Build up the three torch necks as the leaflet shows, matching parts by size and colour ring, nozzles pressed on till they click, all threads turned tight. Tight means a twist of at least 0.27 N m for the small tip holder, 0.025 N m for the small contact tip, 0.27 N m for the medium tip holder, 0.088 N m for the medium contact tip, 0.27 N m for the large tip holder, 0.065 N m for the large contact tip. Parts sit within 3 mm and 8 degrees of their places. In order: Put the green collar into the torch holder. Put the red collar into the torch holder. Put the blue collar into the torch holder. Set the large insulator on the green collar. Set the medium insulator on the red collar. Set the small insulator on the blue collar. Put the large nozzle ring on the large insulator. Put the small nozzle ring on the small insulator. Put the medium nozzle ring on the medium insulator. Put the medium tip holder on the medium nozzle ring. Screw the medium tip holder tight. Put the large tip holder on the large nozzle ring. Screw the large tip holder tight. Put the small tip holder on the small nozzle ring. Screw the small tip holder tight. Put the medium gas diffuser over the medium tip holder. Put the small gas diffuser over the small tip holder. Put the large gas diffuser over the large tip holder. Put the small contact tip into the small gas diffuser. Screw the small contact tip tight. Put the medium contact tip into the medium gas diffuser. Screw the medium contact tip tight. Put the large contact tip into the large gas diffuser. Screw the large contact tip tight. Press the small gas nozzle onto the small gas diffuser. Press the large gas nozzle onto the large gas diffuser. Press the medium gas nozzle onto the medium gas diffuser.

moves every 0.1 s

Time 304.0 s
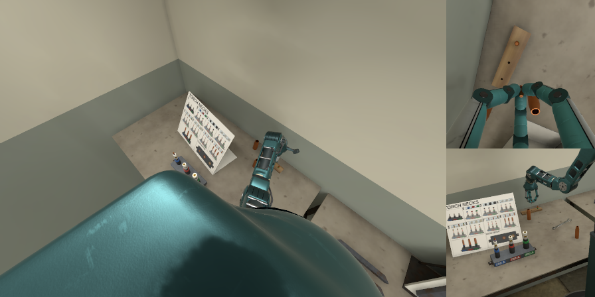C558 R565687353501600501421501439003t500490652i510506652m492505652e526636281

R484471491499495501500
R489481493499497501500
R494490497499498500500
hold
hold
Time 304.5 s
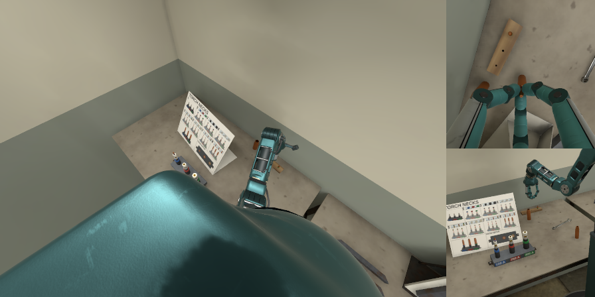C558 R560678350501600500425501434003t500490652i510506652m492505652e524638278

R501500500
B499500501
B493500507
B481500518
B467499529
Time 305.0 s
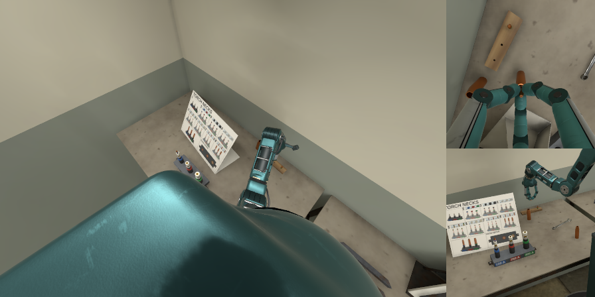C559 R559679349500600500425500434003t500490652i510506652m492505652e522637277

B454499536
R494497497 B445499543
R495497497 B440498550
B440498554
B442498553
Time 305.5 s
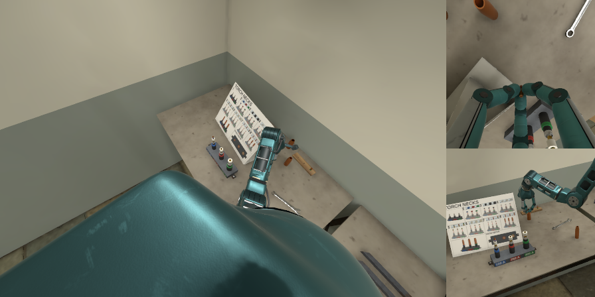C558 R560678350501600500425500434003t500490652i510506652m492505652e521638277

B447499549
B455499542
B466500532
R503501501 B480500519
B493501507
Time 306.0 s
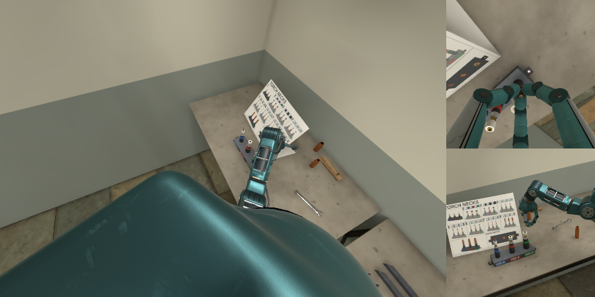C558 R561677350501600500425501434003t500490652i510506652m492505652e526638280

R506503502
hold
R501501501500500501500
hold
hold
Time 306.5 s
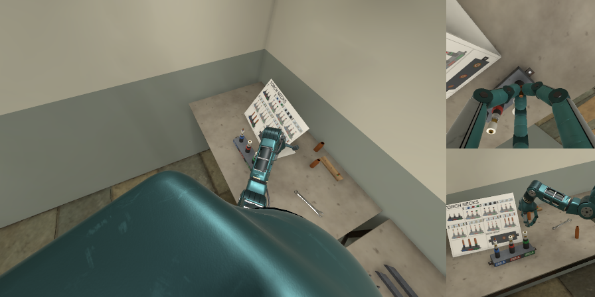C559 R560678349500600500425500434003t500490652i510506652m492505652e523638278

hold
hold
hold
R498493504500498500500 B500500500
R493484508500496500500
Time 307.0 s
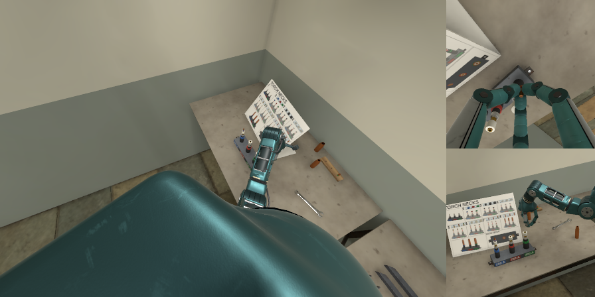C559 R559677350500600500425500434003t500490652i510506652m492505652e523637279

R484482518500491500500
R477485528500487500500
R473490535500484500500
R472494536500483500500
R473500535500484500500
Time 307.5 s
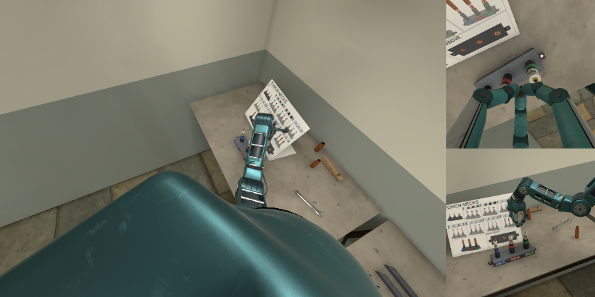C558 R549670363500600500441500419003t500490652i510506652m492505652e522631290

R475505531501485500500
R482510521501490500500
R490513511501494500500
R497509504
R500503501
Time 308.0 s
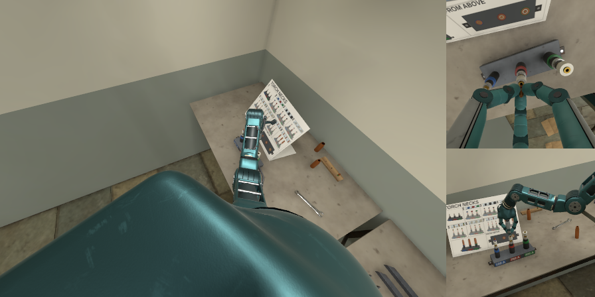C558 R540675375501600500458500409003t500490652i510506652m492505652e520627295

hold
hold
R499503499
R499507499501500500500
R499508499
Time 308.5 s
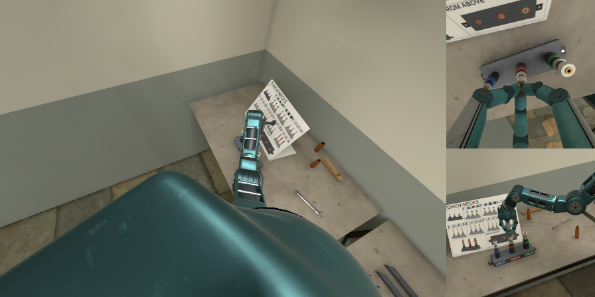C558 R540676375500600501458501409003t500490652i510506652m492505652e520628294

R500506500
hold
hold
hold
hold
R501500500499508501500
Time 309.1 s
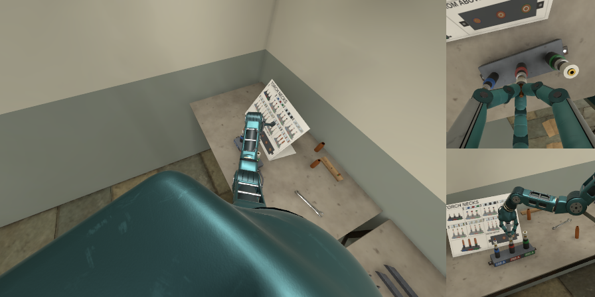C558 R539678375500600501458501409003t500491652i510506652m492505652e520628294

R501500500497517502500
R501500501494528504500
R502500501493538506500
R502500500493547508500
R502500499494553510500
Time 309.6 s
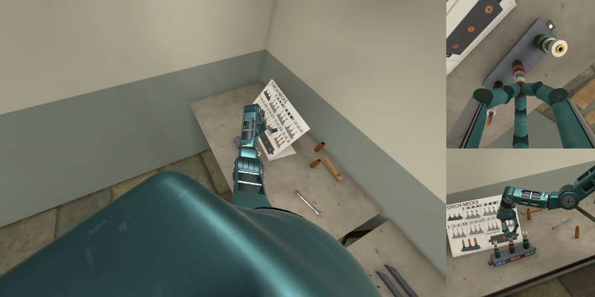C558 R540678375491599495421490440003t500491652i510506652m492505652e520619304

R502500498496555511500
R501500497498555510500
R500500497500555506500
R499500497500556502500
R498500498499556500500
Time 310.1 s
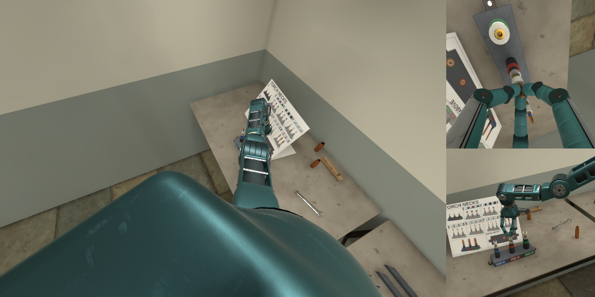C558 R540678375477596513415474546003t500491652i510506652m492505653e524609311

R497500498499555500500
R497500499500555500500
R497500500500556501500
R497499500500555501500
R497500501500555501500
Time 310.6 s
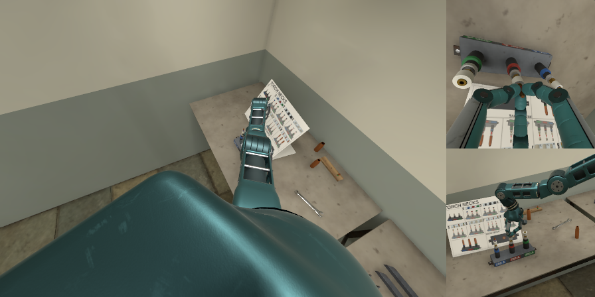C558 R539678375497597526487474596003t500491652i510506652m492505653e525605314

R498500502500556500500
R498499502500556500500
R498499502501555500500
R499500503501555500500
R500500503501556500500
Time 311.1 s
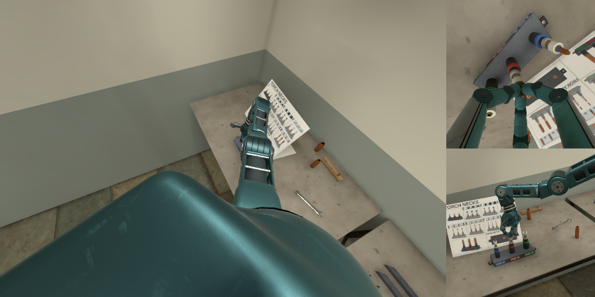C558 R539678375522597513582474551003t500491652i510506652m492505653e526606313

R500499503501556500500
R501500503501556500500
R501500503501556500500t500508495m511495493
R502499502501556500500m511495493
R502499502501555500500t500508496m511495494
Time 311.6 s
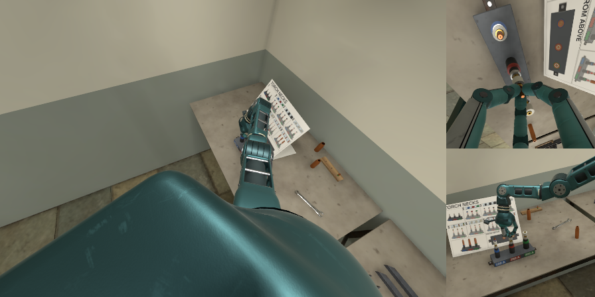C558 R539678375523597487585474454004t500491651i510506652m492505652e526609310

R503500502500555500500m511495494
R503499501500555499500
R503499500500552499500m512495493
R502500500500545499500m512495494
R502499500500527500500m512495494
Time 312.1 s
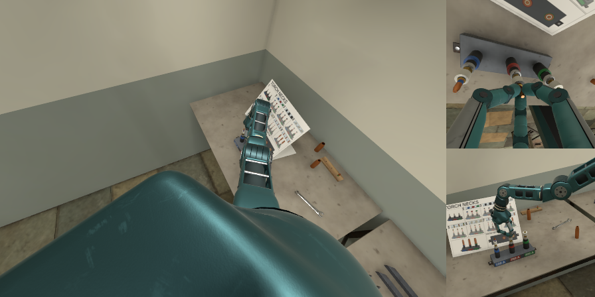C559 R540678375504597474517474405004t500491652i510506652m492505653e525611309

Rm512495493
R501499499500501499500m512495493
Rm512495493
Rm512495493
R501499499500500500500t500506497i492496496m509496495
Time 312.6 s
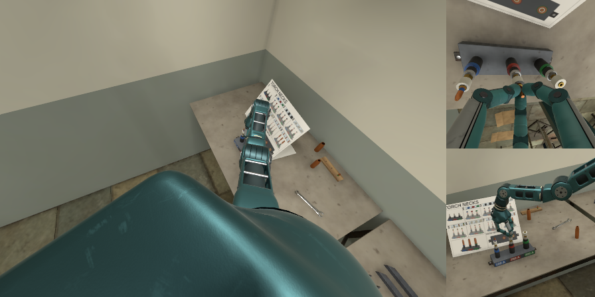C558 R540678375500597474502474403004t500491652i510506652m492505653e525612309

R501499499500499500500t500502499i497498499m503499499
R501500499500497500500t500499500i501500500m499500500
R500500499500493500500t500499500i501501500m499501500
R500500499500485500500t500498500i502501500m499501500
R499500498499467500500t500498499i502501499m499501499
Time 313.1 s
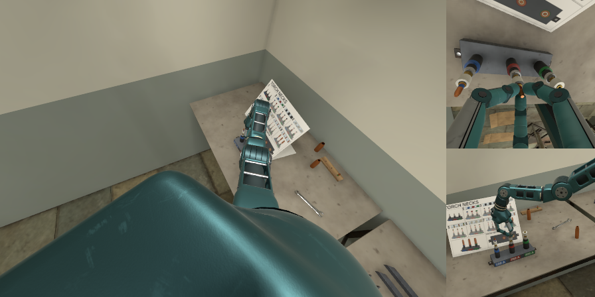C558 R540678375503597475512475404008t500489652i511507652m489506654e525612309

R498500498499450500500t500496500i503502500m497502499
R498500498500443500500t500496500i502501500
R498500498500441501500m498501500
R499500498500441501500m498501500
R500500499500441500500
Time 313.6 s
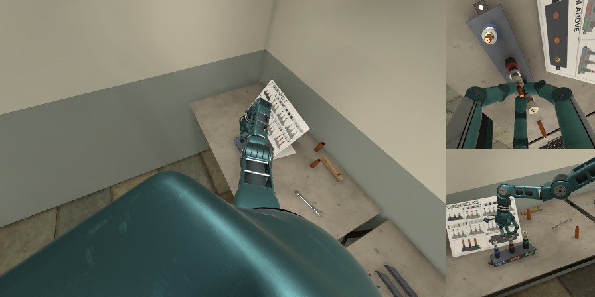C558 R539678375524597490588474461015t500484652i514508652m487508653e526610310

R500500499500441500500
R500500498500441500500
R500500498500441500500
R501500498499441500500
R501499499499441500500
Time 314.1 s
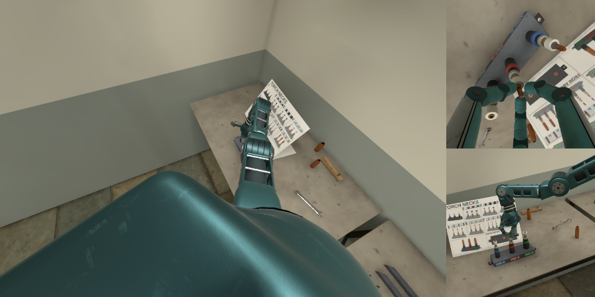C558 R540678375520596517574474562016t500484652i514508652m486508653e526607312

R501499499500441500500
R501500499500442500500
R501501499499442500500
R501499501500441499500
R501499500500441499500
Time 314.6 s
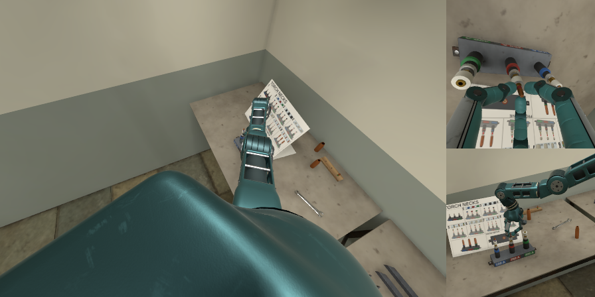C558 R540678375494596526479473594016t500484652i514508652m486508653e525605313

R501501500500441500500
R501500502500441500500
R501500502500441499500
R500500501500441499500
R499500501500441500500
